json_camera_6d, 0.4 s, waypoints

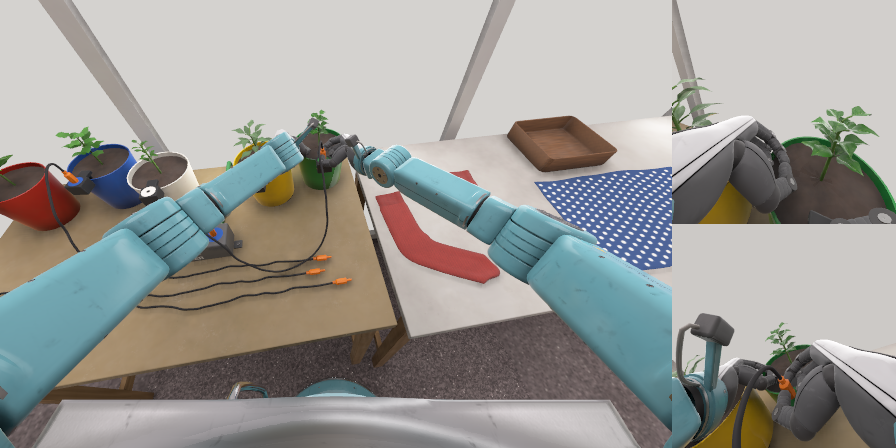R -46 -178 664, -88 16 45, 18 -77 61, 1, tips 14 35 104, 19 58 107, 6 45 62. L -95 -222 740, 46 -3 89, 76 53 -37, 0, tips 17 -39 105, 20 -51 107, 6 -44 67. Base. Head 0 54. Camera 592, 0 -59 -81
{"right": {"position": [-0.046, -0.178, 0.664], "rotation": [-0.445, -0.614, -0.652, 0.176, -0.774, 0.608], "gripper": 0.001, "thumb": [0.014, 0.035, 0.104], "index": [0.019, 0.058, 0.107], "middle": [0.006, 0.045, 0.062]}, "left": {"position": [-0.095, -0.222, 0.740], "rotation": [0.461, -0.845, -0.272, 0.758, 0.534, -0.375], "gripper": 0.000, "thumb": [0.017, -0.039, 0.105], "index": [0.020, -0.051, 0.107], "middle": [0.006, -0.044, 0.067]}, "base": [0.000, 0.000, 0.000], "head": [0.000, 0.941]}

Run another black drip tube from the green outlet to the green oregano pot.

{"right": {"position": [-0.045, -0.173, 0.676], "rotation": [-0.415, -0.689, -0.594, 0.401, -0.725, 0.560], "gripper": 0.000, "thumb": [0.015, 0.051, 0.097], "index": [0.022, 0.041, 0.095], "middle": [0.006, 0.045, 0.062]}, "left": {"position": [-0.097, -0.218, 0.746], "rotation": [0.449, -0.852, -0.269, 0.761, 0.522, -0.385], "gripper": 0.000, "thumb": [0.018, -0.041, 0.105], "index": [0.020, -0.050, 0.107], "middle": [0.006, -0.044, 0.069]}, "base": [0.000, 0.000, 0.000], "head": [0.000, 0.941]}
